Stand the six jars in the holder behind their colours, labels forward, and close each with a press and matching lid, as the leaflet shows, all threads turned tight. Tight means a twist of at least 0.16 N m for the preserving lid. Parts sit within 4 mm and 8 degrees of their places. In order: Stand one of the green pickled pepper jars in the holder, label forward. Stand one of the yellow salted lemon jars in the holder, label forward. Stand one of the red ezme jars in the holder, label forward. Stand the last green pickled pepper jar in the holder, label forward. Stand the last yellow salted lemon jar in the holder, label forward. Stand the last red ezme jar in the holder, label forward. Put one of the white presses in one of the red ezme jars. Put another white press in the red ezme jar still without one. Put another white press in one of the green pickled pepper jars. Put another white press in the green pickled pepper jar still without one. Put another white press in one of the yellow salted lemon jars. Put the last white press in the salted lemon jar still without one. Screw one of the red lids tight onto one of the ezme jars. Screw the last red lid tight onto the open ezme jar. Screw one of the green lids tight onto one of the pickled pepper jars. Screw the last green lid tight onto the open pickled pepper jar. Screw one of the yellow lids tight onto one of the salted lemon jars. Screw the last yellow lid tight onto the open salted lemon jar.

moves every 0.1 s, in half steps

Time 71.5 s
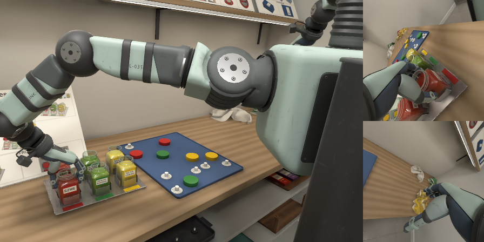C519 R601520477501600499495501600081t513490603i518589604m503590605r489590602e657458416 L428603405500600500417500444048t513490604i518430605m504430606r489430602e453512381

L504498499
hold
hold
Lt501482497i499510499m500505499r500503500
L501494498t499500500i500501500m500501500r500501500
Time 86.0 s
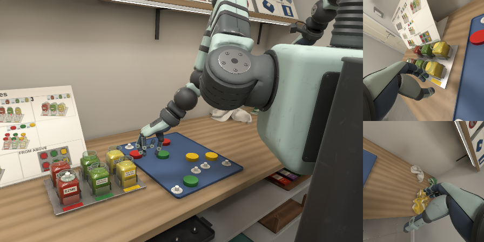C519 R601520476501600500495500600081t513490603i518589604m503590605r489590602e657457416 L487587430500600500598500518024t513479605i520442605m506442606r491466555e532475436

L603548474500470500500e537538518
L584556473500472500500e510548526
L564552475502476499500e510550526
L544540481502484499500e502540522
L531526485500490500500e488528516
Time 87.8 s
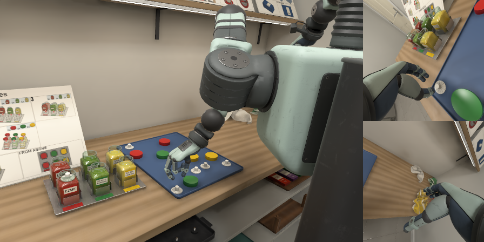C519 R601520476500600500495500600081t513490603i518589604m503590605r489590602e657458415 L506603424500600499592500539024t513479605i520442605m506442606r491466555e536489443

L497538497
L498542499t500498500i499501500m500503500
L499534498t500495500i499504500m500506500
L499522498t500495500i500504500
L499510496t500495500i500504500m500506500
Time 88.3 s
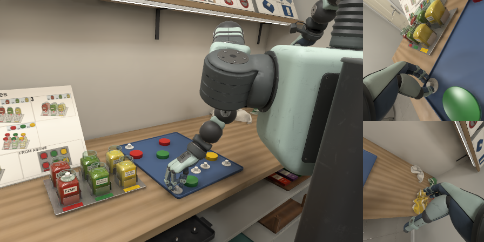C519 R601520477501600499495501600081t513490603i518589604m503590605r489590602e657458415 L506612424500600499592500539017t513475605i520445605m506447606r491466555e536499447

Lt500495500i500504500m500506500
Lt500495500i500504500m500506500
Lt500497500i500504500m500506499
Lt500500499i500504500m500501499
Li500505500
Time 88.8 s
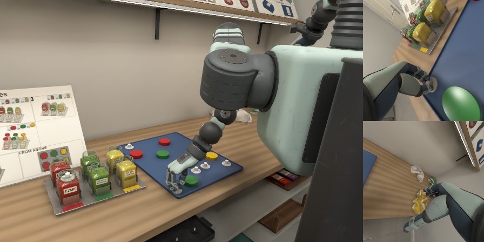C519 R601520477500600500495500600081t513490603i518589604m503590605r489590602e657458415 L505612424500600499592500539008t513473605i520451605m506452606r491466555e536500447

Li500505500
Lt500498500i500501500m499501500
Lt500493499i499501499m499503499
Lt501490497i499502498m499505498r500500497
Lt501492498
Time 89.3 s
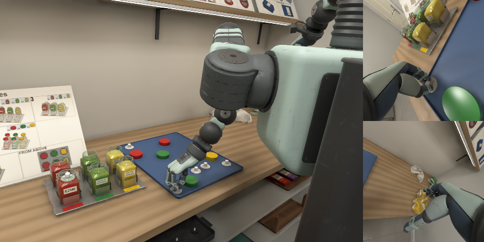C519 R601520477500600500495501600081t513490603i518589604m503590605r489590602e657458415 L505612424500600499592500539006t513472604i520452605m505453605r491466554e536500447

Li499504499m500504498
L499496498r500500498
L498476501t500493498r500500498
L494450502r500500498
L473430508500506500500t500492497i499504498r500500498
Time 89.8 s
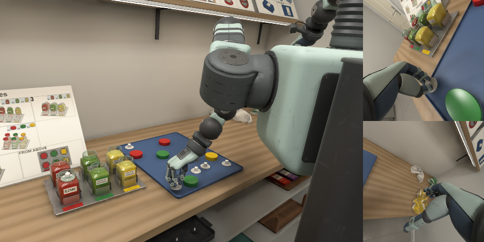C519 R601520477501600499495501600081t513490603i518589604m503590605r489590602e657458415 L505607425500600499592500539006t513471604i520452605m505454605r491466551e536494445

L446422516502510499500
L425420522502512499500r500499498
L409424524500512500500
L398440521500512500500
L390458517500514500500r500499499
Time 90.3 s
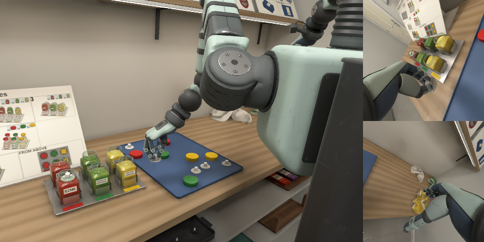C519 R601520476500600500495500600081t513490603i518589604m503590605r489590602e657458415 L484587430501600500596500529005t513471604i519452605m505454605r491465548e521473434

L385478513500514500500
L380490510501514502500i499505499r500499499
L377496500501514502500
L379498492500514500500t501491497i499505498m500504498
L379498485500514500500t501490497i499506498
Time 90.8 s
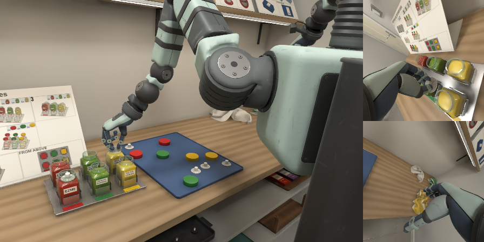C519 R601520477501600499495501600081t513490603i518589604m503590605r489590602e657458415 L452584432501600499599499517005t513471604i519452605m505454605r491464547e499472427

L379496479501512502500
L381496472502512501500
L388496466502514501500
L402496464501512502500
L420496467501510502500
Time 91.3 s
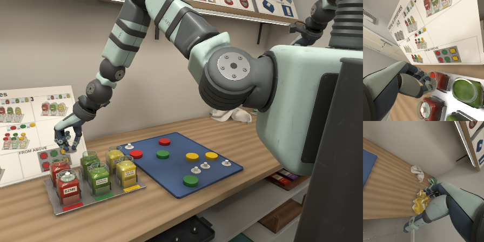C519 R601520476501600500495500600081t513490603i518589604m503590605r489590602e657458415 L421584424500600500600500505005t513471604i520453605m505454605r491464547e480476415

L445496474500508500500
L468496482
L487496491
L497498497501500502500
L501498498
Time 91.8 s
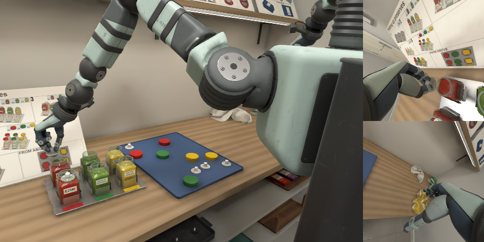C519 R601520477501600500495501600081t513490603i518589604m503590605r489590602e657458415 L412584420500600500600500502005t513471604i520453605m505454605r491464547e476478412

hold
hold
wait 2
L506496498
hold
hold
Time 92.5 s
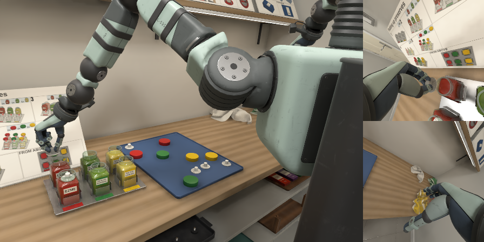C519 R601520477501600500495501600081t513490603i518589604m503590605r489590602e657458415 L412584420500600500600500502005t513471604i520453605m505454605r491464547e476477412

L501498498
hold
L505504503
L514512513
L518520518
L515524514
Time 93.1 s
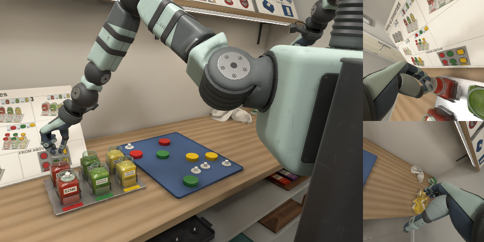C519 R601520477501600500495500600081t513490603i518589604m503590605r489590602e657458415 L414587423500600500600500502005t513471604i520453605m505454605r491464547e476479414

L509526508
L504526501
L501522498
L502518499
L501512498
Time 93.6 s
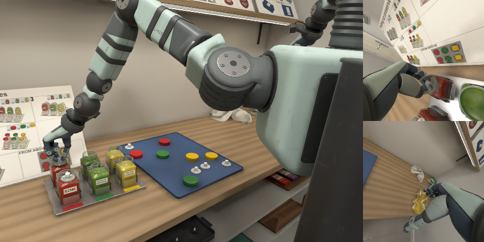C519 R601520476501600500495500600081t513490603i518589604m503590605r489590602e657458415 L415594424500600500600500502005t513471604i520452605m505454605r491464547e474484416

hold
hold
hold
hold
L504496499t500495499i500503499m500502499
Lt500499500i500501500m500499500
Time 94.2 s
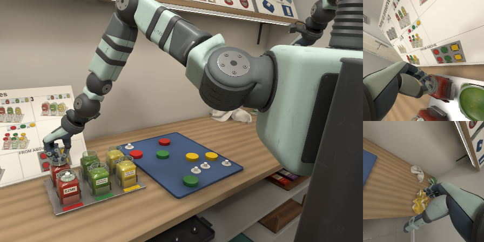C519 R601520476501600500495501600081t513490603i518589604m503590605r489590602e657458415 L415594424500600500600500502005t513471604i520452605m505454605r491464547e474485416

L502494499t500501500i500499500
L501492498
L501492498t500501500i499499500m500499500
L502490499t500499500i500501500m500501500
L506476505500502500500t500502500i500497500m500497500
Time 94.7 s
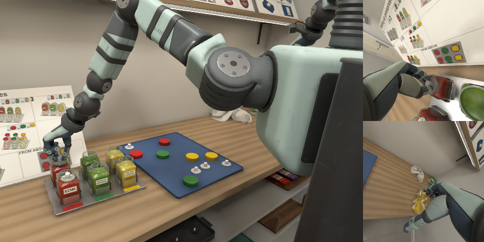C519 R601520476501600500495501600081t513490603i518589604m503590605r489590602e657458415 L415592424500600500600500502009t512473604i520451606m505452605r491464547e474484416

L510462514500504500500t500507500i500491500m500491500r500501502
L523468537500508500500t500508500i500490499m500489500r500502505
L537480562500512500500t500505500i500494500m500493500r500502505
L547490584500514500500t500501500i500499500m500498500r500501505
L553496597500516500500r500500504
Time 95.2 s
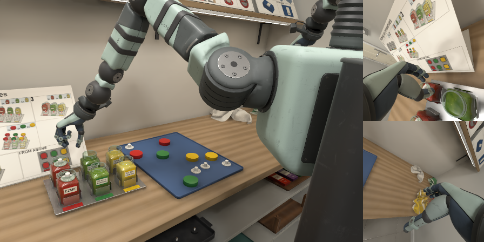C519 R601520476501600500495500600081t513490603i518589604m503590605r489590602e657458415 L422586437500600500600500493025t512480604i520442606m505442605r491466552e481479420

L557500602500518500500
L556500600500518500500
L556498600500518500500
L558502600500518500500
L556516598500518500500
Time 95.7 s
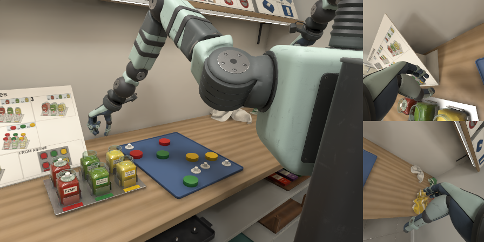C519 R601520476501600500495500600081t513490603i518589604m503590605r489590602e657458415 L437587465500600499597500477024t512480604i520443605m505442605r491466555e493482431

L553530595502518499500
L552542591502518499500
L548548586500516500500
L542546573500514500500
L536536558502512499500
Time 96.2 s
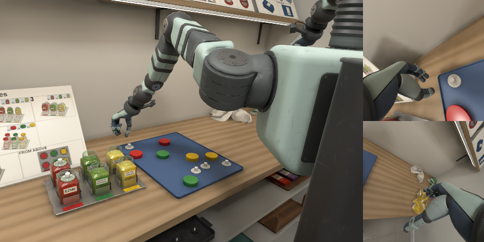C519 R601520477501600500495501600081t513490603i518589604m503590605r489590602e657458415 L450598490500600499593500462024t512479604i520443605m505442605r491466555e500497442

L524524541502510499500
L518514526
L507506510
L502500501
hold
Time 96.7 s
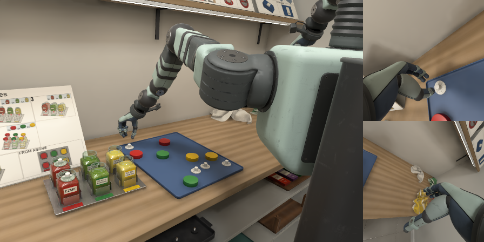C519 R601520476501600500495500600081t513490603i518589604m503590605r489590602e657457415 L453602497500600500591500458024t512479604i520443605m505442605r491466555e503503444

hold
L501510498
L504524499
L504534499
L504536499t500498500i500502500m500501500
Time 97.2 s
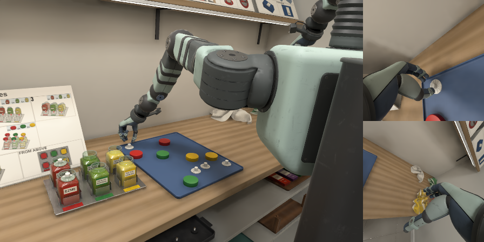C519 R601520477501600500495501600081t513490603i518589604m503590605r489590602e657458415 L454608497500600500591500458024t512479604i520443605m505442605r491466555e503507445

L503530497t500495500i500505500m500505500
L501520498i500505500
Lt500496500i500506500m500505500
Lt500496500i500506500m500505500
Lt500496500i500506500m500505500
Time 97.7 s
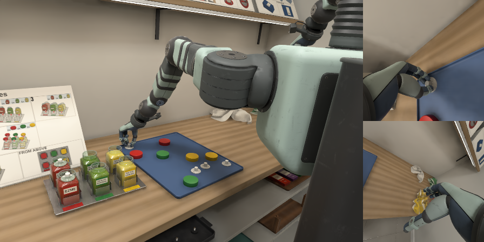C519 R601520476501600500495501600081t513490603i518589604m503590605r489590602e657457415 L454612497500600500591500458010t513473604i520451606m505450605r491466555e502511446

Lt500496500i500506500m500505500
Lt500501500i500505500m500505500
Lt500497499i500503499m500501499
Lt501492497i499503498m500501498r500500499
Lt502487496i499504498m500502498r500500498
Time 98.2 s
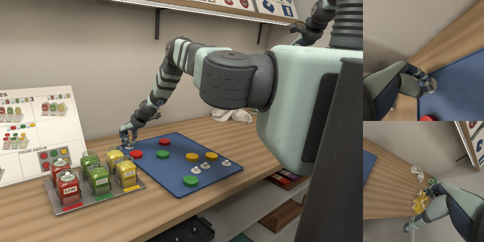C519 R601520477501600500495501600081t513490603i518589604m503590605r489590602e657458415 L454611497500600500591500458006t512472604i520454606m505452605r491466555e502511446

Lt502487496i499505498m500504498
Lt501491498r500500498
Lr500500498
Lr500500498
L501494498t501491497r500500498
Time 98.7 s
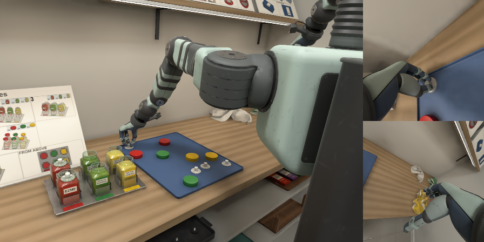C519 R601520477501600500495501600081t513490603i518589604m503590605r489590602e657458415 L454611497500600500591500458005t513471604i521454606m505452605r491466551e502511446

L501476496500502500500
L500452487r500500498
L497434459t501490497r500499498
L491426432i498506498m500505498r500499498
L489424414r500499498
